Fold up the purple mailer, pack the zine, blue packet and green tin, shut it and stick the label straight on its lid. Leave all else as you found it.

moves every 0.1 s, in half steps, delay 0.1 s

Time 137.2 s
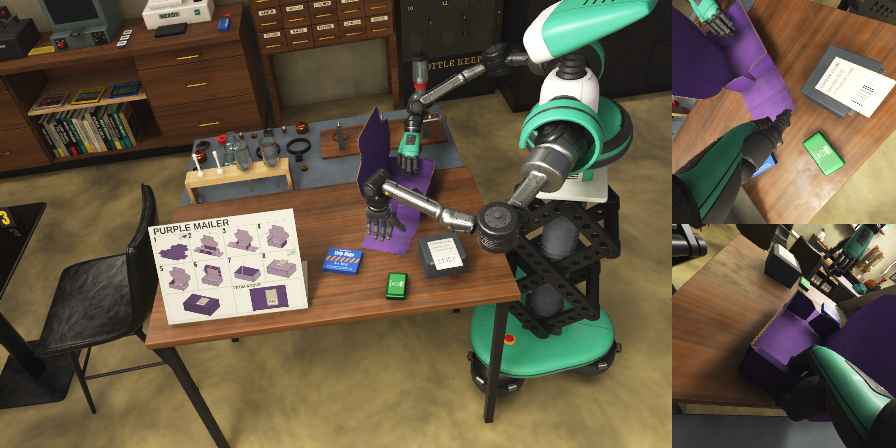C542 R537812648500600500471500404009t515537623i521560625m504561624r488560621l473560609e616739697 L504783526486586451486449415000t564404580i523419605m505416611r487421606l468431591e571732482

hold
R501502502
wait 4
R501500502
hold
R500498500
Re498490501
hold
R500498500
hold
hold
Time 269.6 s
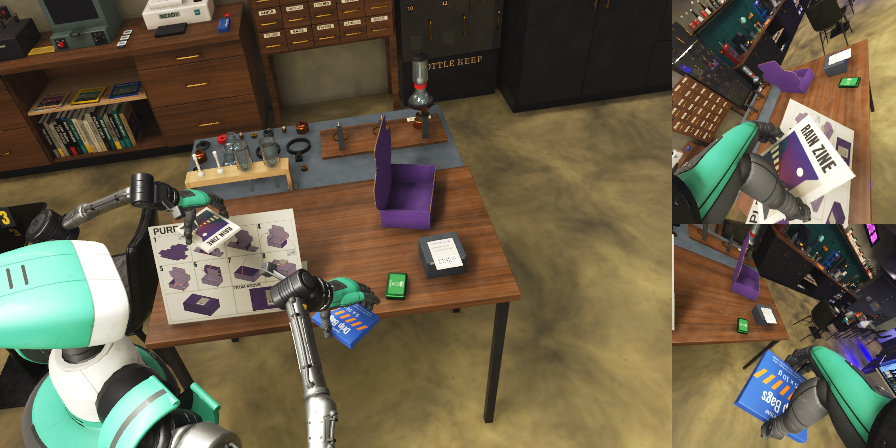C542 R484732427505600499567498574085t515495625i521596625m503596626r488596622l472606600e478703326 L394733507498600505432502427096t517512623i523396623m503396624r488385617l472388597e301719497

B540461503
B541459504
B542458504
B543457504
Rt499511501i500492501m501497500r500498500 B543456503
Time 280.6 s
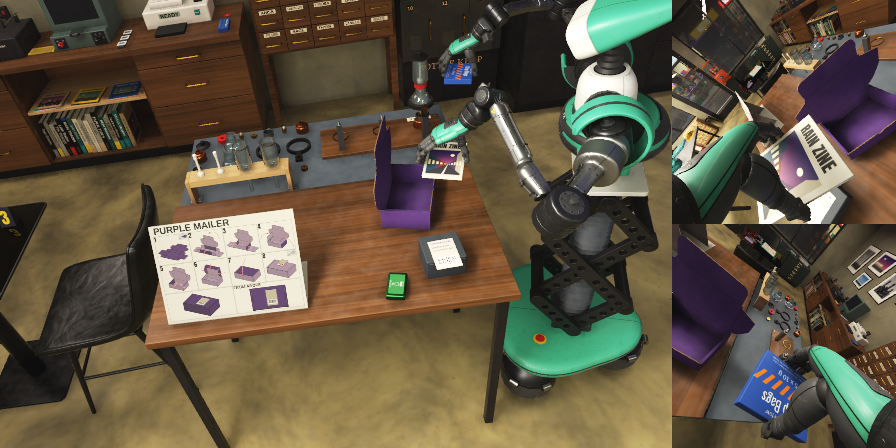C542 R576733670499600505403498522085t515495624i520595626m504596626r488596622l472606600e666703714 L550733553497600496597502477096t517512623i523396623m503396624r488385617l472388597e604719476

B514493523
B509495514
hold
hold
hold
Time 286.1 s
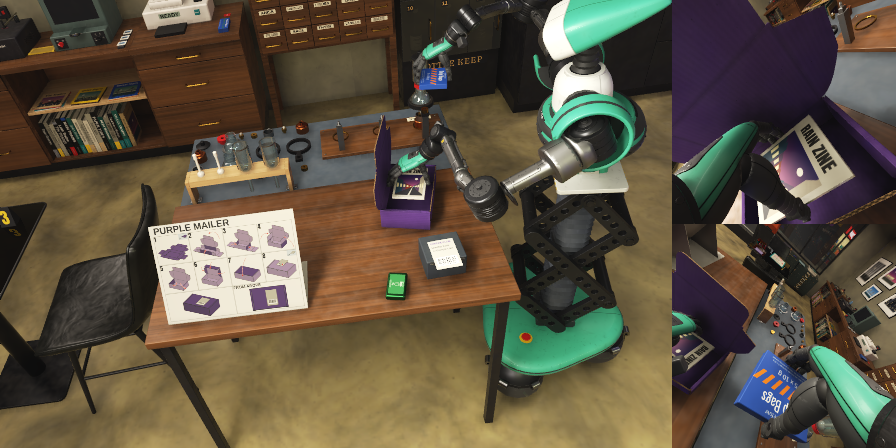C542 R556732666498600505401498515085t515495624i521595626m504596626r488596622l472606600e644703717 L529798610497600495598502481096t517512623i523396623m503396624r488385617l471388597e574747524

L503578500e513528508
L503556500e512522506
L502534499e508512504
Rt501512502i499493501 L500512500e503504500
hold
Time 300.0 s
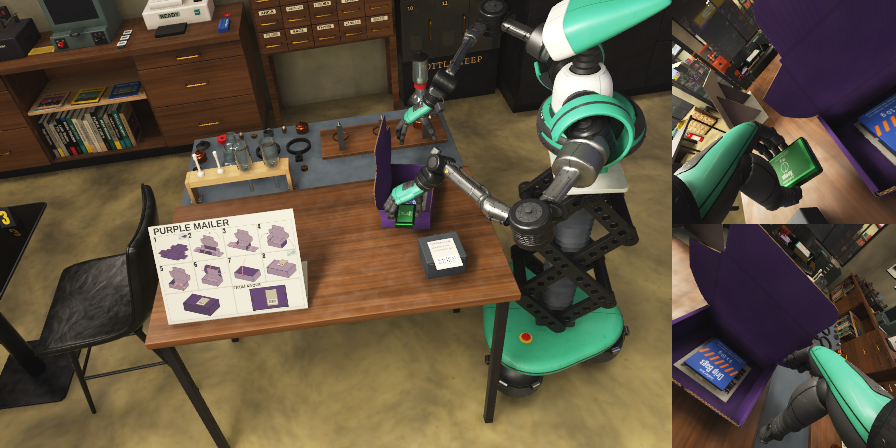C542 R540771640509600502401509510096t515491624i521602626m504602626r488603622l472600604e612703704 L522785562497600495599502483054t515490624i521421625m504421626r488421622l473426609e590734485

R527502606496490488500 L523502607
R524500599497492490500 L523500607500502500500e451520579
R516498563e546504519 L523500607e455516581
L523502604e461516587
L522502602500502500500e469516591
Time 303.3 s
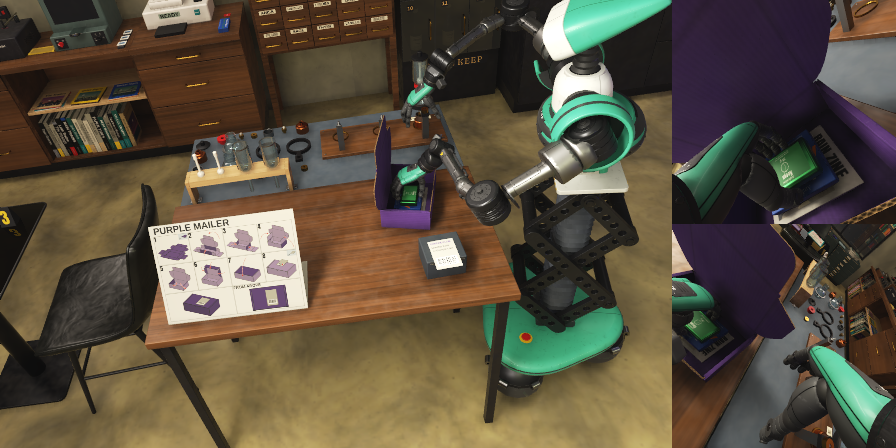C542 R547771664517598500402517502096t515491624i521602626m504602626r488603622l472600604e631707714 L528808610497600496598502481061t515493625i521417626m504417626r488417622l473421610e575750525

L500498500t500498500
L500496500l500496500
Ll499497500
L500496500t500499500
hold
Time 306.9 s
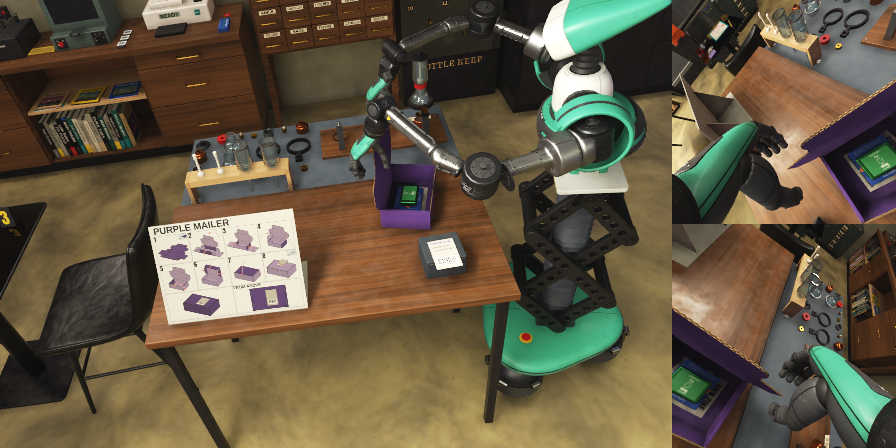C542 R515753649530595494407531518038t515520624i521573625m504573625r488574622l472576609e599697688 L501754578530595494594469483059t515490625i521417626m504417626r488416622l472415610e568723519

R504558502t500503500i500495500m500495500r500494500l500495500 L501558502t500489500i500512500m500513500r500512500l500510499e506518491
R503554500t500503500i500496500r500496500l500495500 L502554499t500490500i500506500m500506500l500510500
R502544499t500502500i500499500m500499500 L502544499t500491500i500506500m500506500r500506500l500506500
R502534499t501512497i500495499m500497499 L502532499t500497499i500504499m500503499r500504500l500504500
R500522500t500501500i500499500m500499500 L502524499501498502500t501488497i500510498m500506498l500502500
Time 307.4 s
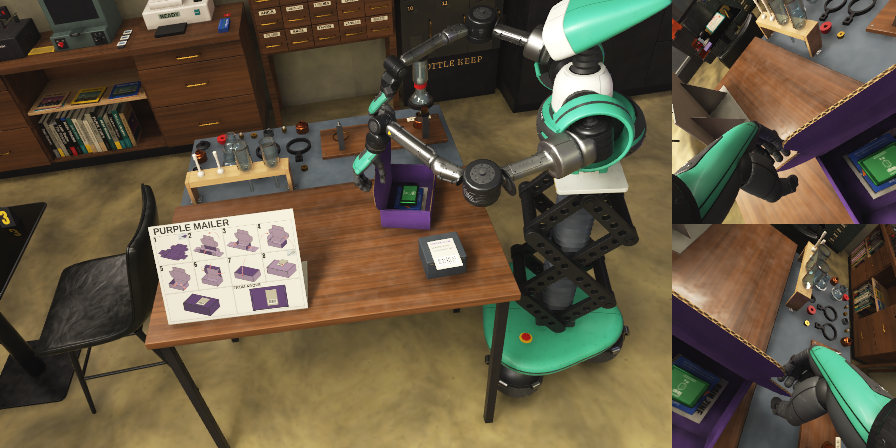C542 R515767649531595493407532520023t515528624i521566625m504565625r488565622l472568609e598703689 L501768579531595494594468485026t515474625i521432626m504433626r488432622l472431609e569728518

R501514502t501509498i500495499m500497499 L501514502t500497499i500502499m500502499
Rt499496502i500501501m500501501 Lt500490497i500504499m500503499
Lt499504501i500497501m500498501
Rt499495501 Lt500499500i500501500m500500501
Lt499506502i500497501m500498501
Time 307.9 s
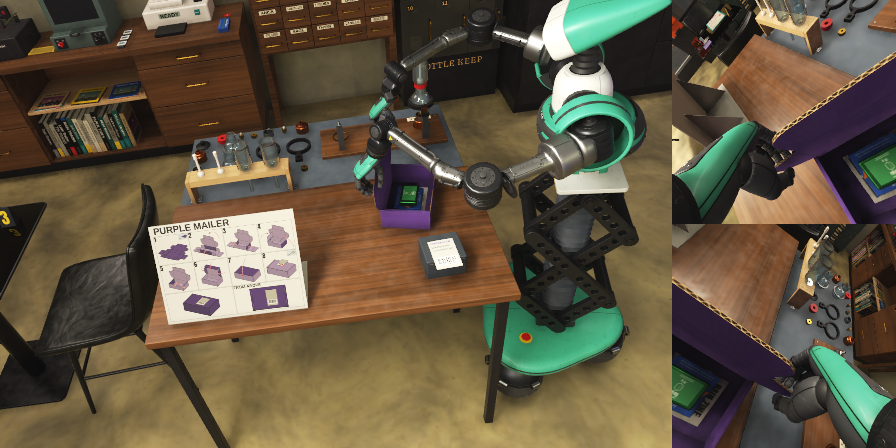C542 R515770649531595493407532520017t515531624i521564626m504564625r488565622l472567609e598705690 L501771579530595495594469485012t516465622i521439624m504438624r488435622l472433609e569730517

hold
hold
L502498499
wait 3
Rt500505500i500494500m500494500r500494500l500495500 Lt500495500i500505500m500505500r500506500l500505500
hold
Ri500493499m500494499r500494500l500495500 Li500505500m500505500r500506500l500505500
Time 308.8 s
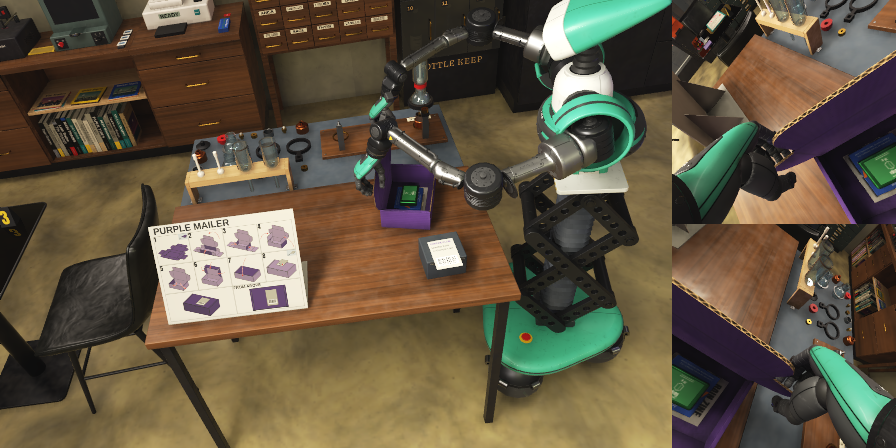C542 R515770649531595493407531520018t515530624i521563626m504563626r488564622l472566609e598704690 L502771579530595495594469485018t515470624i521437625m504437625r488436622l472434609e569730517

Rt500504500i500493499m500494499r500494500l500495500 Lt500496500i500505500m500506500r500506500l500505500
Rt500504500m500495500r500494500l500495500 Lt500496500i500505500m500506500r500506500l500505500
Rt500504500i500496500m500495500r500494500l500495500 Lt500496500i500505500m500506499r500506499l500505500
Rt500502500i500496500m500496500r500495499l501495500 Lt500496500i500506500m500506499r500505499l500505500
Rt501506498i500498499m500499499r500496499l501494500 Lt500499500i500503500m500501500r500504500l501505500
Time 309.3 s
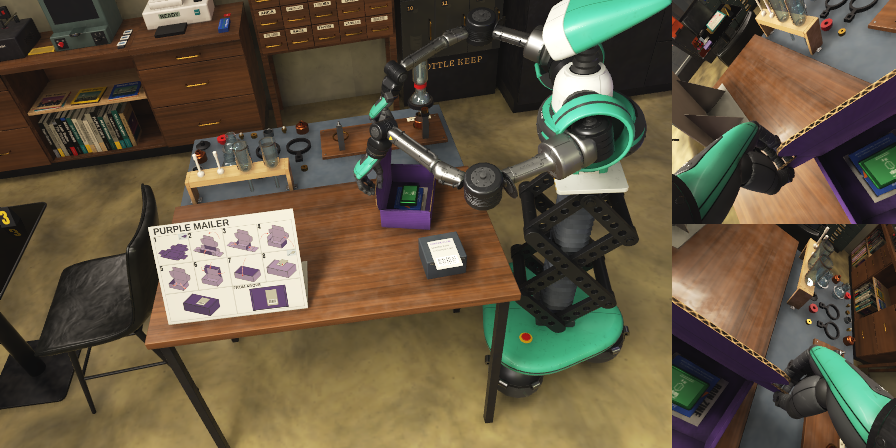C542 R515770649531595493407532520003t515536625i521554625m504554626r488554622l472558609e598704690 L502771579530595495594469485003t515463624i521445626m504445626r488446622l472443609e569730517

Rt501513495i500496497m500499498 Lt501493497i500503498m501502499r500504500l501505500
Rt502518493i500494497m500498498 Lt502486495i499505497m501503498r500501499
Rt502516494l500499500 Lt502482493i499507496m500504497r500503499
Ri499492497m501496498r500497499l500499500 Lt502484494i499508497m500504498
Rt501514495 Li499509497m500505498l500501500
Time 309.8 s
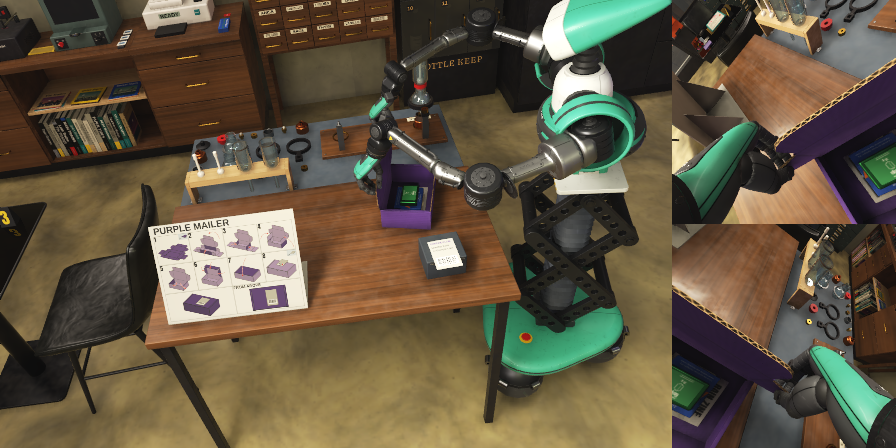C542 R515770649531595493407531519000t515539624i521553625m504554625r487552622l473552609e598704690 L502771579530595495594469485000t515461624i521446625m504447625r487448622l473449609e569730517

Rr501497499
Lr501504498
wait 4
R502498499
hold
hold
R506498498500524500500 L507498500499478498500
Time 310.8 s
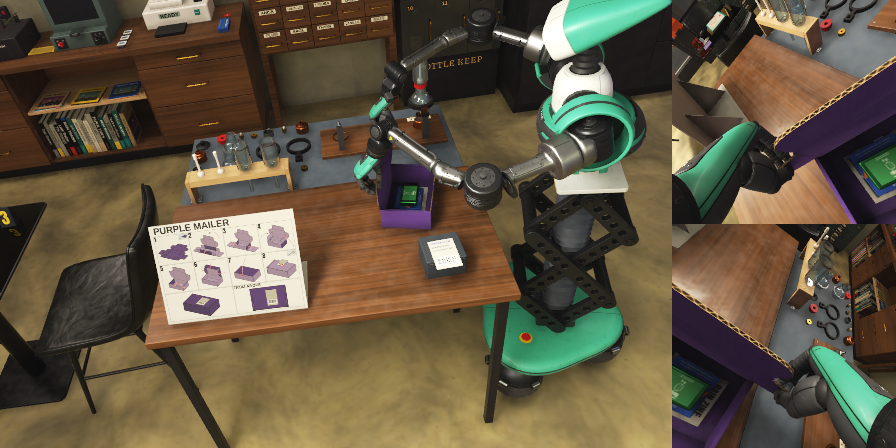C542 R516770649531595493407531519000t515539624i520553625m505553624r488551622l473551609e598704690 L502771579530595495594469485000t515461624i520447625m504447625r487450622l473450609e569730517

R513498498501548502500e499482496 L513498498500454497500
R516498496501560502500 L518498497502442499500
R518498494501560502500 L518498497500440500500
R517498493500560500500 L517498500500440500500t501484494m500503499r501503499
R516498491500560500500 L517498503499440498500
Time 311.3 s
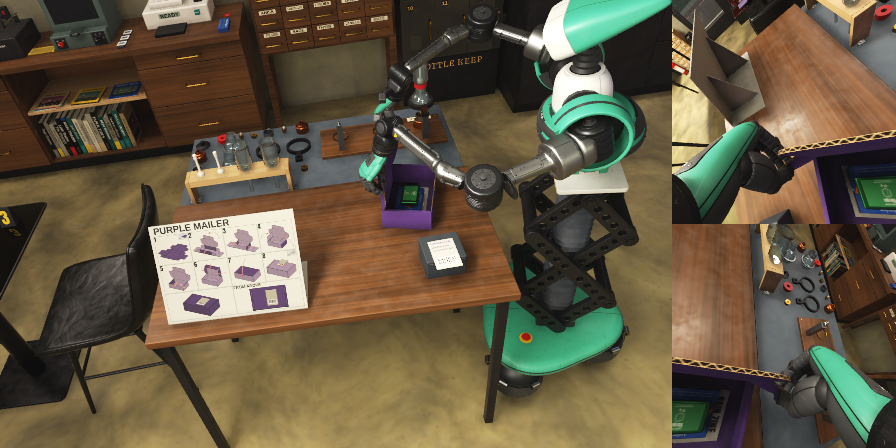C542 R519770648524595482423530557000t515539624i520553625m505553624r488552622l473551609e598702689 L505771578530595508592469524000t515462624i520447625m504447625r487449622l473450609e570731517

R515498490500558500500e490490483 L518500504499442498500e498502514
R515498490500558500500e489490481 L518500504500442500500e496500515
R516500488500558503500e490494483 L521500505501442502500
R518502484499560506500e495496489 L523502505503442505500
R521502485499560508500e496496491 L525502507506442508500e501504502
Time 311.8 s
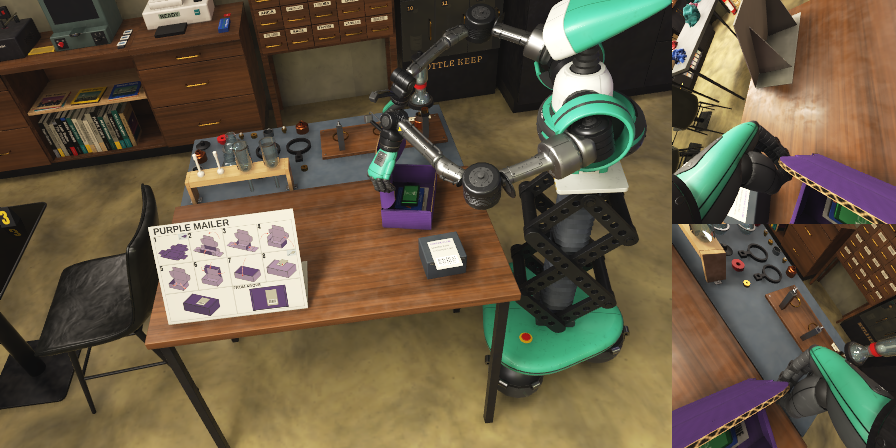C542 R522770645510595472462530587000t515538624i520552625m505553624r488552622l473551609e596700685 L509771580521595522568470567000t515462624i520447625m503447626r488449622l473450609e569732520

R522504482498558511500e497496492 L526504506506442508500e499502498
R522506482499558513500 L526506506506442508500e497496495
R520504483498558514500m500497499r500496498 L526506509507444510500e497484495
R519506482496556515500 L524506510511444512500e498488494
R519508482496554515500 L523506508511446512500e502502496
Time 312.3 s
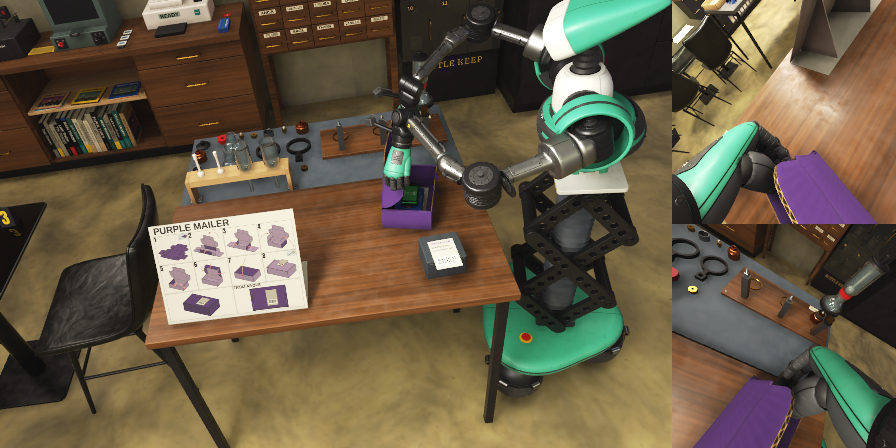C542 R527771641484595471507530595000t515538624i520552624m505553625r487551622l473551609e595699684 L515772582497595532530470591000t514462624i520447625m503447626r488449622l473450609e569731519

R517508486497538512500 L521508505510462510500
R511506492497520510500 L516506501506480508500
R511508492499510508500e503518510 L512506499506488508500e503506493
R510510490499508508500e501552519 L510506500506490508500e505510489
R510510490499508508500e503584525 L513506501506490508500i500506497r500504498e506512488
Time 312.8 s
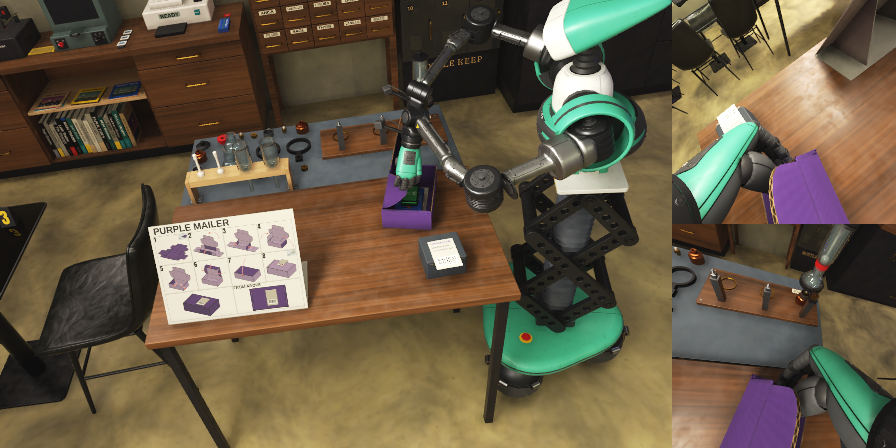C542 R530773637467591475527534590000t515538624i520552625m505553625r487551621l473551609e595703685 L519774584479591535509466594000t514462624i520448625m503447626r488449622l473450609e570733517

R509510479500502510500e502624516 L512506499506492508500
R508508480500504510500e508662501 L510506500504492509500
R517516503502510516500e528662502 L516514498503494515500
R534534510508506531500e551640513 L533528494506502533500i500509497
R548548505514496547500e569622517 L547544491507510547500
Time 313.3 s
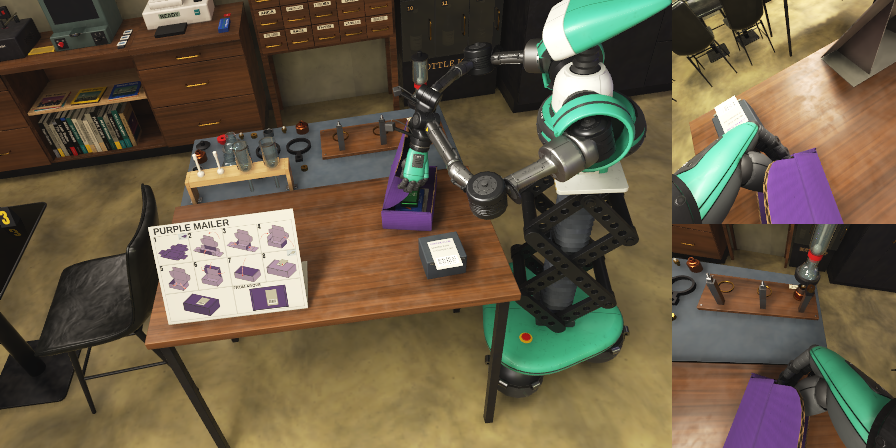C542 R533775636456587478528537589000t515538624i520552624m505552624r487550621l473551609e597732688 L522776583467587537507464593000t515461624i521446625m503447625r487450622l473450609e571735514

R550558498519488553500t501517494i500495499m500499500r501498499e578610516 L551554488504514554500e554570444
R543562498521486554500t502517494e581596510 L542556490502514555500e570598457
R535568497522488555500e587592501 L536560492504512556500e584610467
R528560497518490546500i500495498e581578493 L527552493503508549500e581590476
R518536497511494526500e550544494 L516530496501504529500e551550488
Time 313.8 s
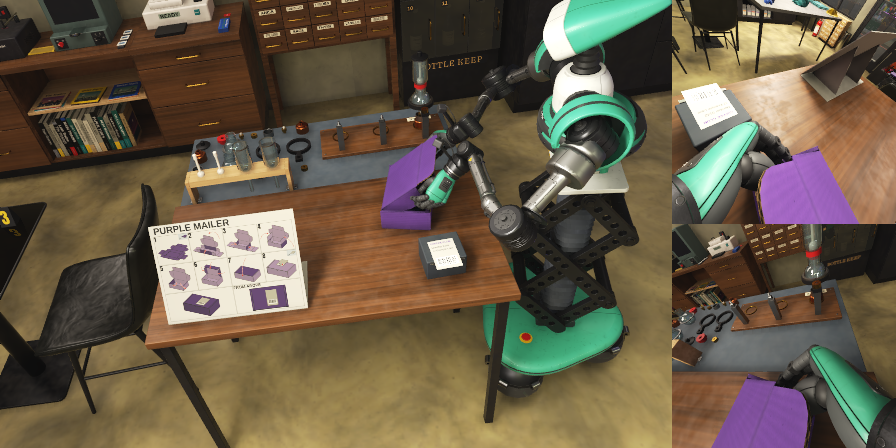C542 R543788636422561485503528596000t515538624i521552625m504553625r488552621l473551609e617759691 L532790581435562544534472590000t515461624i521447625m503447626r487449622l473450609e586753502

Le519516496
hold
hold
hold
R500500500500500500500t501515494m500497498
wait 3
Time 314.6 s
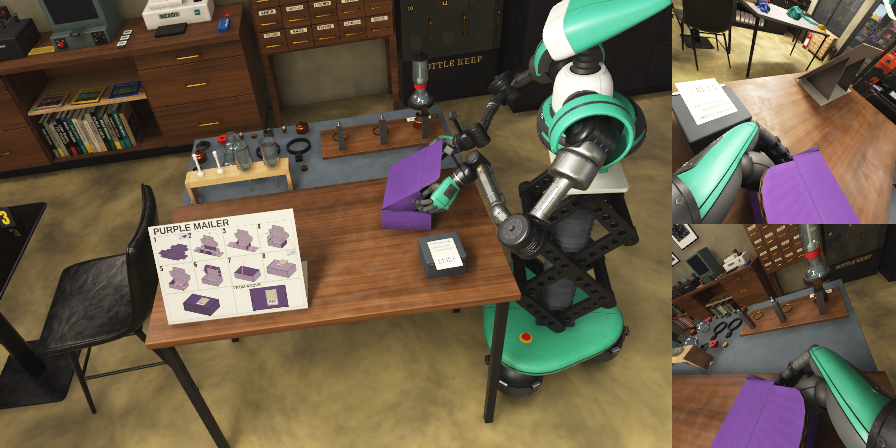C542 R544790635418555486500525597000t516538624i521552625m504553625r488552621l473551609e623764690 L533791580430556545537475589000t515461624i521447625m503447626r487449622l473450609e593760501

R500500500500500500500
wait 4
Rt500509497i500497498m500499499r500498499 Lt500491497i499504498m501502499r501502499
Rt500501500i500499500m500499500r500499500 Lt500499500i500501500m500501500r500501500
Rt500499500i500501500m500501500r500501500l500501500 Lt500501500i500499500m500499500r500499500l500499500
Rt500499500i500502500m500502500r500502500l500502500 Lt500501500i500498500m500498500r500498500l500498500
Rt500498500i500502500m500503500r500503500l500503500 Lt500502500i500498500m500497500r500497500l500497500
Rt500498500i500503500m500503500r500503500l500504500 Lt500502500i500497500m500497500r500497500l500496500
Rt500492500i500510500m500508500r500511500l499510500 Lt500508500i500491500m500490500r500491500l500489500
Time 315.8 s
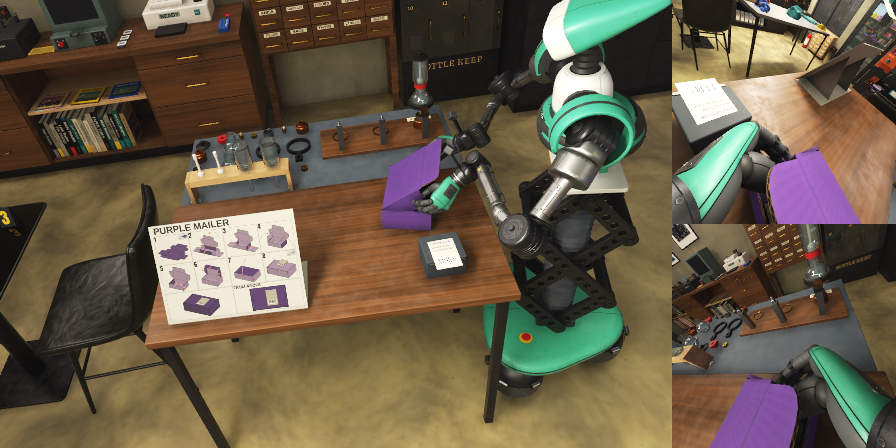C542 R544790636418555486500525597005t515536624i521555625m504556625r488555622l473553609e623764690 L533791580431556545537475589005t515464624i521444626m504444626r487446622l473448609e593760501

Rt500488500i500513500m500512500r500514500l500516500 Lt500512500i500486500m500489499r501488499l500486500
Rt500491500i500512500m500514500r500511500l500514500 Lt500510500i500489500m501489499r501491499
Rm500508500r500506500 Lm500492499r500491500l500492500
Ri500502500m500502500l500504500 Li500499500m500497500l500494500
Ll500495500
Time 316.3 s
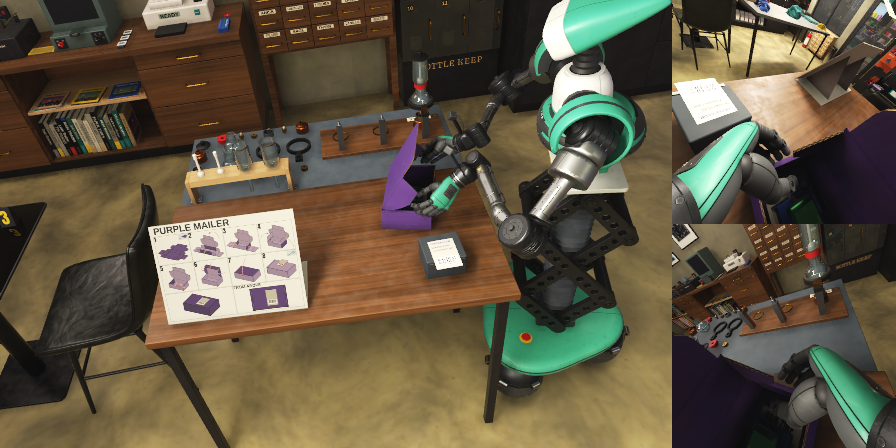C542 R544790635418555485500525597030t515525624i521569625m504571625r488569622l473570609e623764690 L533792580431556545537475589031t514476624i521431625m504429625r488432621l473432609e593760501

Lm500502500
Lm500501500
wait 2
R509494499502498499500 L507494500499502498500e508506497
R524484495504496495500e512508499 L524480495496504498500e517510493
R537474493505494494500e522516496 L537468490493506497500e522512489
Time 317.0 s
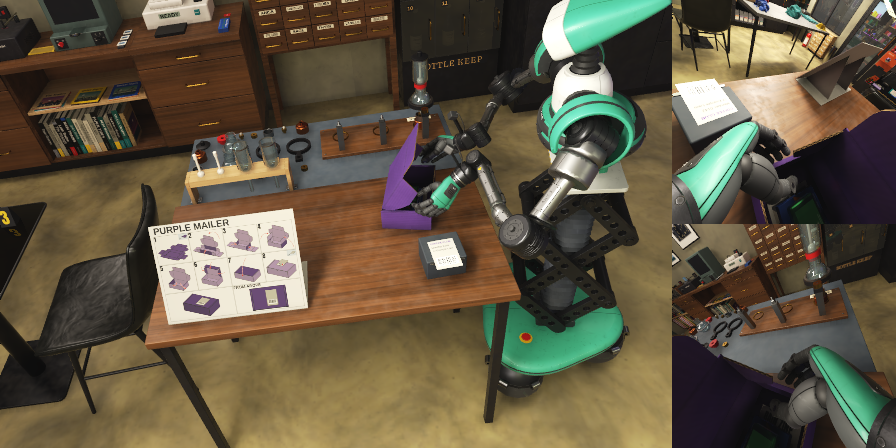C542 R545789635418556485499525597030t515524624i521569625m504570625r488570622l472572609e623764690 L534791580432557545538475589031t514476624i521431625m504430625r487430622l473428609e593760500

R543468491508494494500e523520494 L542462490492506499500e518508487
R539464496509490489500e522516496 L535464487488510494500
R528464505510482476500e517508503 L522466482481520484500
R518466514512474465500e505490514 L508466480476528473500
R511468522513470456500e488472524 L501468477472532464500
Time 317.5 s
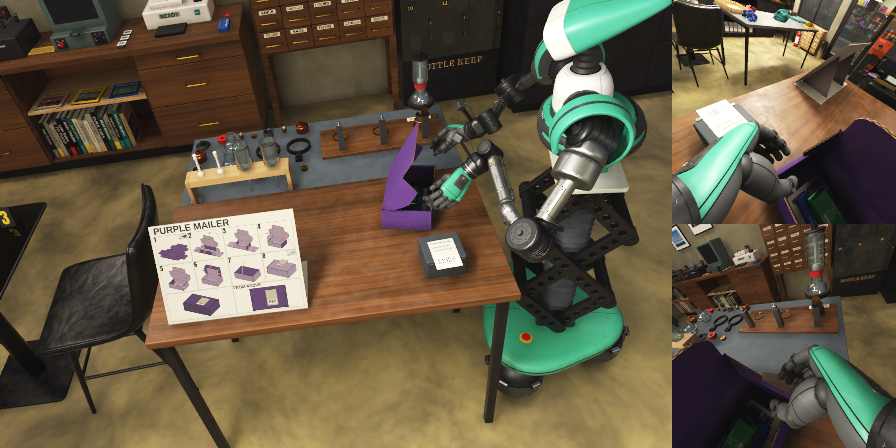C542 R555781635429568481491518598030t515524624i521569625m504570625r488570622l472572609e629767690 L543782577443568545547482587031t514476624i521431625m504430625r487430622l473428609e596759496

R506466525512466452500e462434542 L497468475469534461500
R506466525513464449500e448402555 L497468475468536459500
R507466527514466448500e451394548 L496468474468536459500
R506466525513466446500e460400534 L497468475468538459500e468456503
R506468523511466447500e465408523 L498472477468538459500e462440505
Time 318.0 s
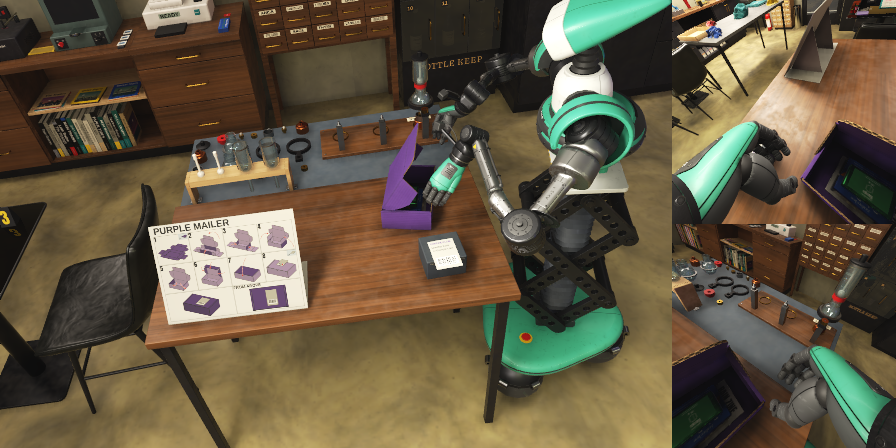C542 R558774641472593476468515594030t515524624i521569625m504570625r488570622l472572609e620750700 L544775570485593534565483574031t514476624i521431625m504430625r487430622l473428609e590748492

R508470521511464447500e469412515 L499472478465536458500e456426507
R506474518511470457500e476428508 L497476482473530465500e466434507
R503486510505484477500e487462502 L499486491e484464504
L502496496497504495500
L502500499
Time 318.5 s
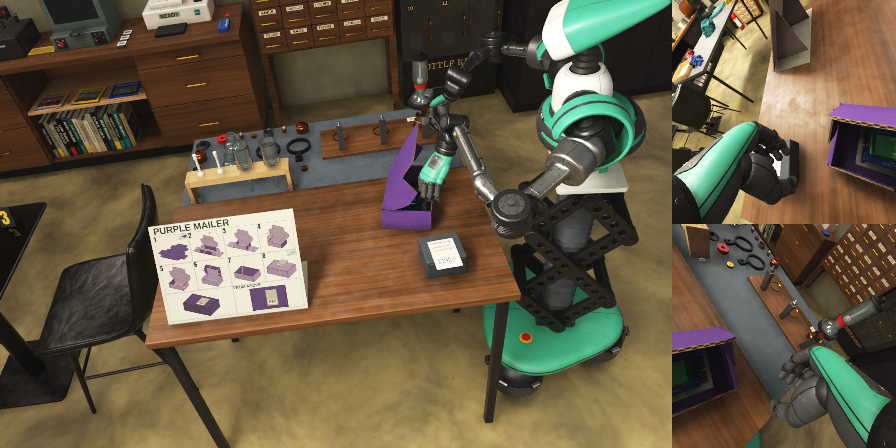C542 R561769645510598482453521586030t515524624i521569625m504570625r488570622l472572609e613731703 L545769565517598514576478561031t514476624i521431625m504430625r487430622l473428609e582734494

hold
R486502508494488499500t500494500i500506500m500505500r500506500l500506500e510488510 L491492501500514500500e501484494
R455506527485464496500t500489500i500511500m500511500r500511500l500510500e529472526 L476474500499540498500e501464484
R432508542477446495500t500484500i500516500m500515500r500512500l500516500e539474531 L462458502500560497500e504460482
R422508549472438495500t500483500i500517500m500517500r500514500l500516498e534490523 L458452503500570497500e506470484
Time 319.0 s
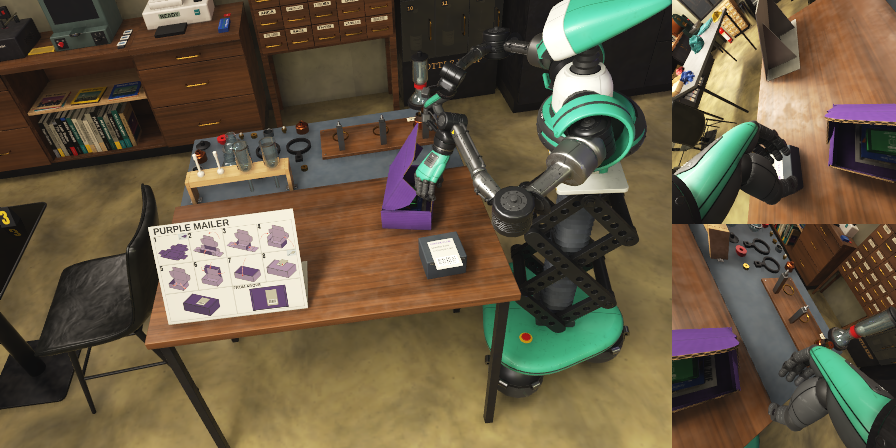C542 R556769648515596477440527576045t515517624i521577625m504578625r487577622l472580610e615728706 L542766564520598510586478546031t514476624i521431625m504430625r487430622l473428609e582730493

R421508547472436495500t500482500i500517500m500517500r500516500l500515496e517508510 L457452502500572497500e505476489
R419510541472438495500t500482500i500514501m500517501r500517499l501510496 L457452502500572497500e501482494
R432510529475450496500t500485499i500514499m500515500r500514500l499512494 L460456506500570497500e495484503
R462504515487474499500 L464466516502570499500
R489502505496492501500r500506500 L471474525502570499500
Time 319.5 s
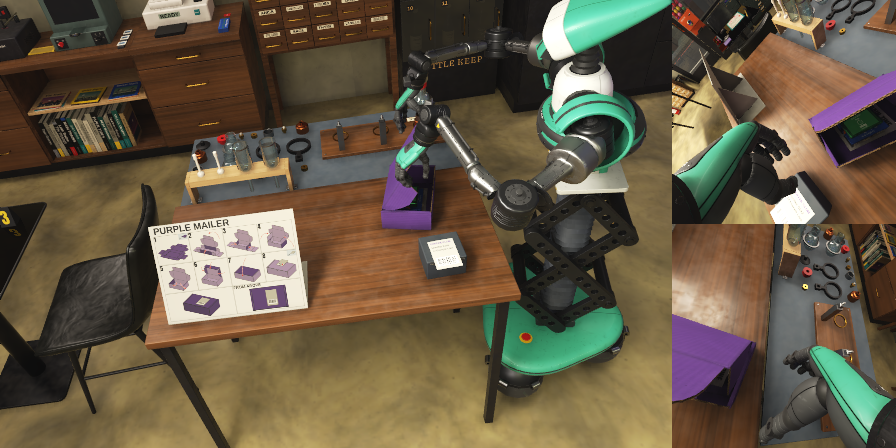C542 R537771658535588469415544530096t515490624i521603625m504604626r487601622l473600605e617729707 L531754565526597495596474486031t514476624i521431625m504430625r487430622l473428609e582724491

Rr500504500 L477478534501570502500
R503500500 L489484550501556502500
L506494580500530500500
L526504597500508500500
L544514592501500502500
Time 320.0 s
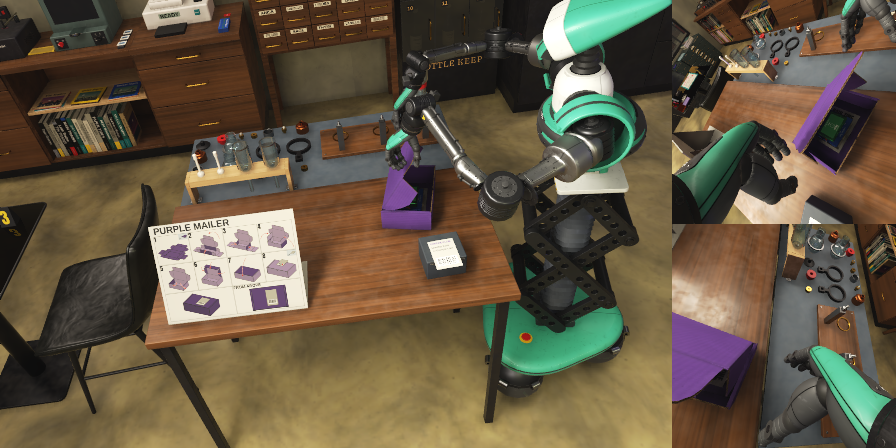C542 R537771658534588469415543529096t515488623i521605624m504606625r487607622l472601604e617729707 L528750579522596485579473445031t514476624i521431625m504430625r487430622l473428609e576724500

L557522572502500503500
L568530554502500503500
R483504490494496495500 L575538542503500505500
R443516475480488485500 L573544536503500505500
R415526457469484478500 L567550535505500504500
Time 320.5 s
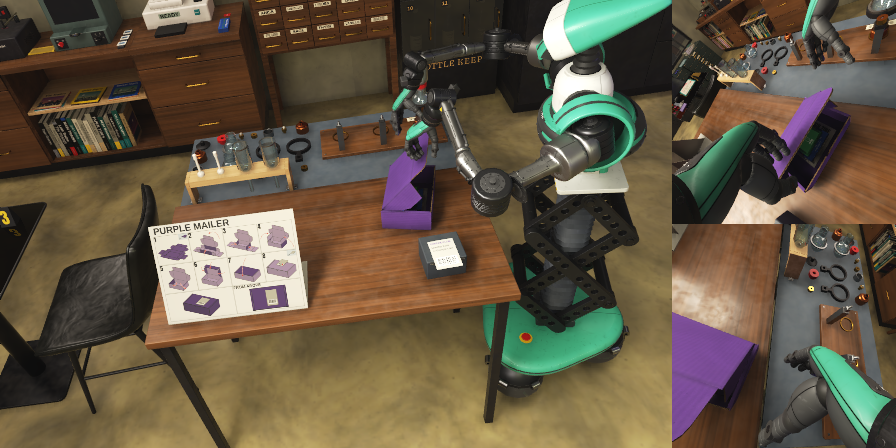C542 R535772657538586466415547525096t515488623i521605624m504606625r487607622l472601604e616729706 L544758596518597487581478445031t514476624i521430626m504430625r487430622l473428609e572728508

R416532445469484478500 L560556538506500505500
R436532435477488482500 L558560540506498508500
R464532422489494491500 L558562540506494508500
R484532416498500497500 L557566538507490510500
R491534413499500498500 L549570534508488511500
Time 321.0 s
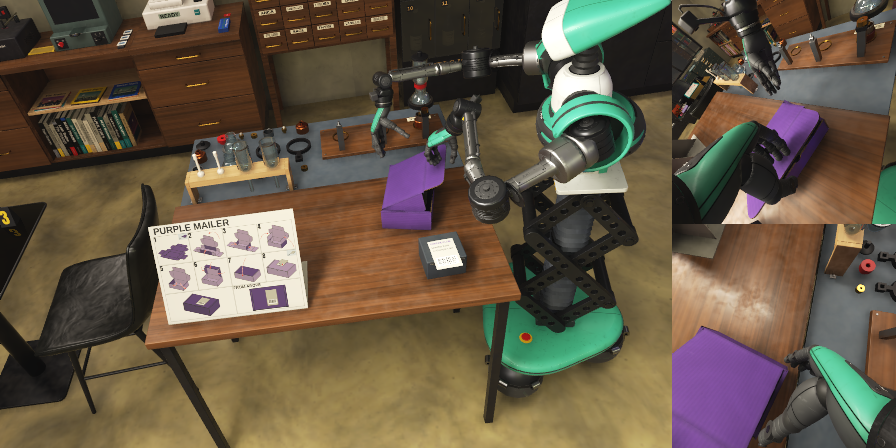C542 R519780640554571455423563506096t515488623i521605624m504606625r487607622l472601604e595733684 L559773606512599492583486447031t514476624i521431625m504430625r487430622l473428609e573736512

R492534420499500498500 L540570528508486511500
R494534433500500497500 L530570521507488510500e510536517
R497534448 L522568516505490511500e510532515
R501534460500502497500 L518564514507490513500e512534513
R503530470 L515560511508488514500i499500500e515534511
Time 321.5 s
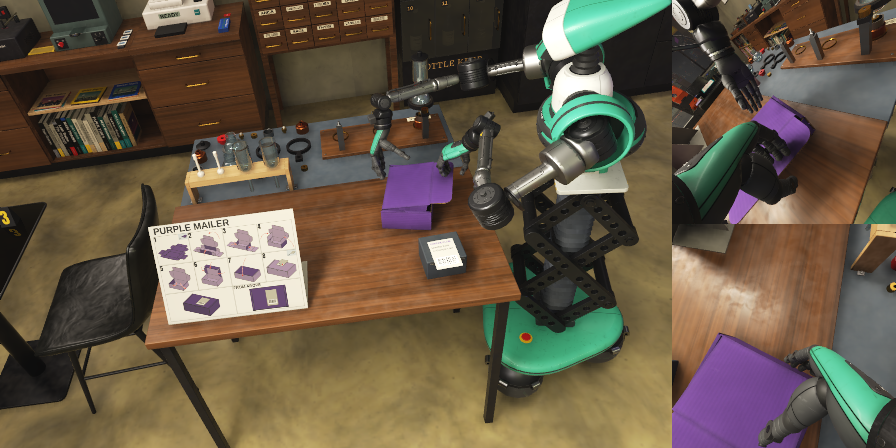C542 R518789622556570455424565506096t515488623i521605624m504606625r487607622l472601604e590737672 L567792612502600499590498456031t514476624i521431625m504430625r487430622l473428609e575746517

L509554506510488520500
L504548502510490525500
L500544500511492529500
R500500500 L500542500511496529500i501499500
L503536498511498526500i501498500
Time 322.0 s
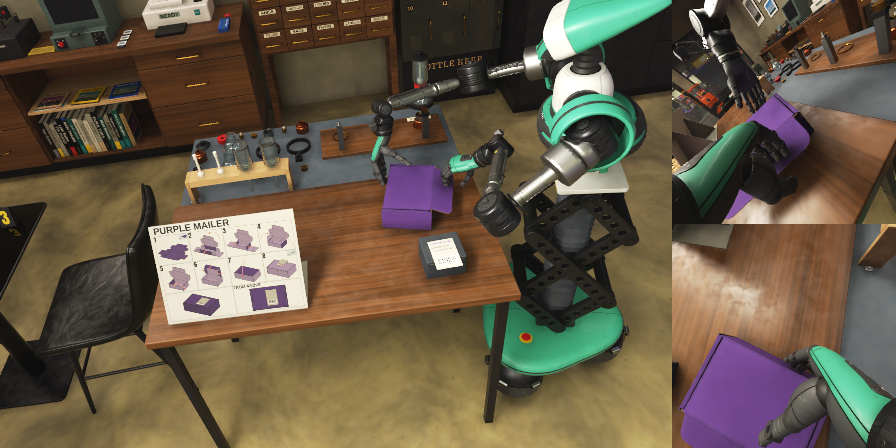C542 R518792619556569455425565506096t515488623i521605624m504606625r487607622l472601604e590738669 L568804614480598507591521464029t514476624i520433625m504432624r487430622l473428609e580755518

L512524496511498522500i501498500m500498502
L528504495507498517500e508514501
L544482493506496515500m501498502e507512510
L551458493506490518500e508518521
L545452495506488518500e508520529
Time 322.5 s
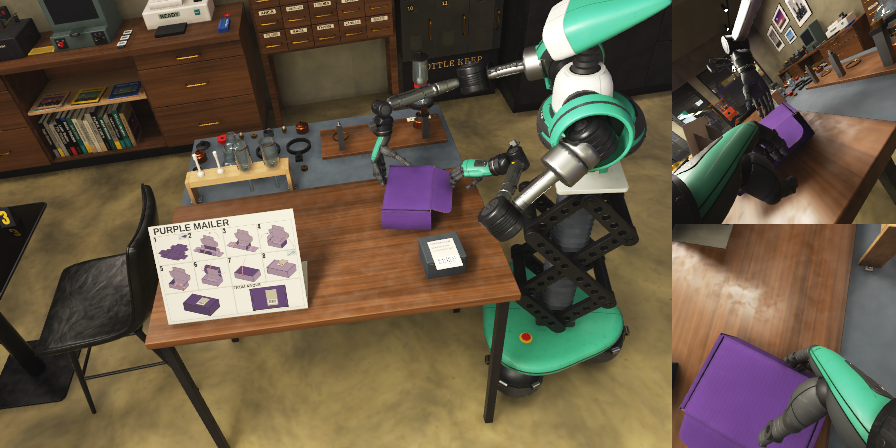C542 R518792619556569455425565506096t515488623i521605624m504606625r487607622l472601604e590738669 L574804613462591514586541469031t514476624i521431625m504430626r487430622l473428609e583760519

L526470496503492510500
Lm499501499
hold
hold
hold
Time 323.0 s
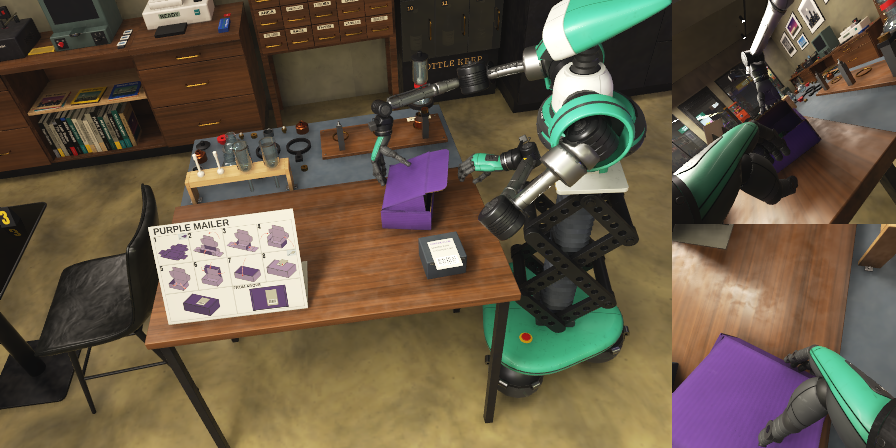C542 R518792619556569455425565506096t515488623i521605624m504606625r487607622l472601604e590738669 L578799612455588514584547474031t514476624i521431625m504431626r487430622l473428609e584763522

R504500499 L491474501
R507500500500502500500 L481450501499500498500
R507500500 L476440500500502497500
L474446499500502497500e481472491
L470468502
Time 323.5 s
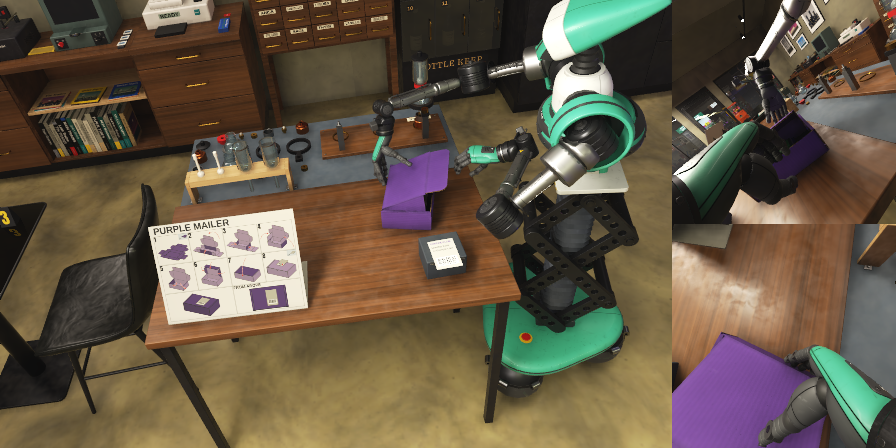C542 R519792619556569454424565507096t515488623i521605624m504607625r487607622l472601604e591739671 L574789613457589514585546473031t514476624i521431625m504431625r487430622l473428609e581758521

L466494505
L467514506500500503500
L469520505501500504500
L469524505501500504500
Rm499496501r500496501 L465530503501500502500
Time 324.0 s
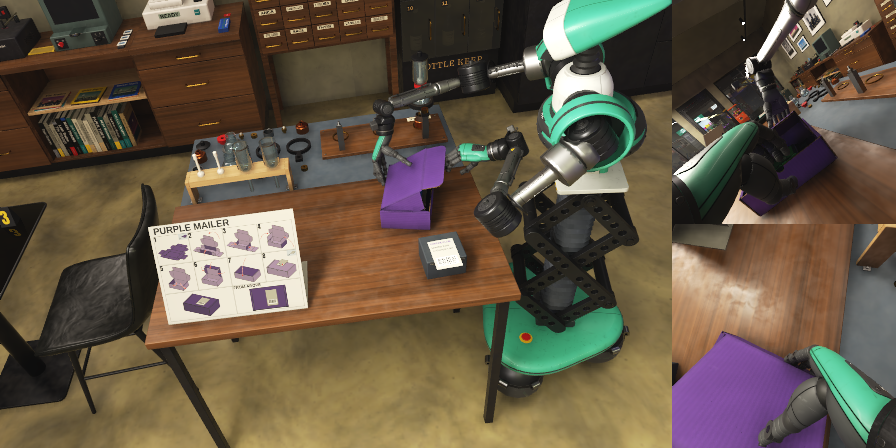C542 R519791620555570454424565507096t515488623i521606624m505610624r488611621l472601604e591739671 L567789614455588515584548473030t514476624i521431625m504432625r487430622l473428609e581757520

Rr500494501l500502499 L462530505501500502500
R505504497499500496500m499493502r500493502l500502499 L459530505501500502500m500496500e498494497
Rm499492502r499492502l499503498 L457526506501500504500
Rt497501500i499498501m499492502l499502499 L455522505501498504500m500489501
Rr499494502 L455518505501498502500m500486502
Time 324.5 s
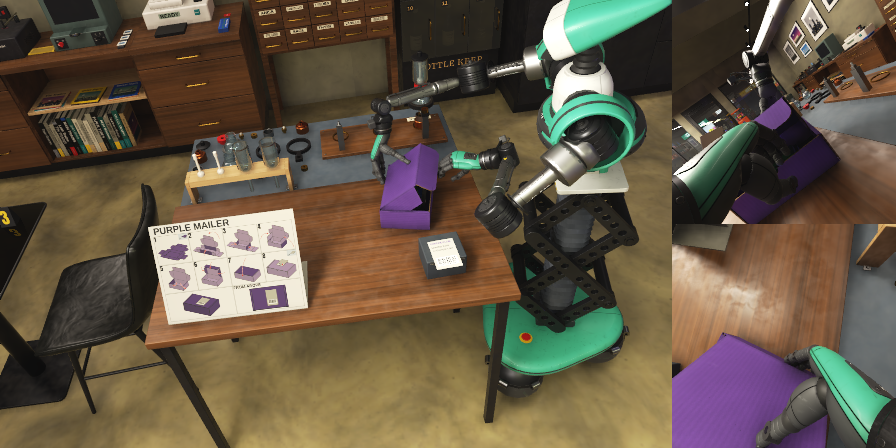C542 R518790620557568454425566506096t518485622i521606624m504608625r488608621l472603603e590738669 L560797615450585516581553473026t514476624i521431625m504440623r487431622l473428609e581757519

Rt495504501i500501500m500495501l500501499 L457512506501500502500m500484502
R508510497t494507502 L474508504m500486502
Rt494508502m500498500r500498501
Rt494509503
Rt494510503m500499500r501499500 Lm499493502
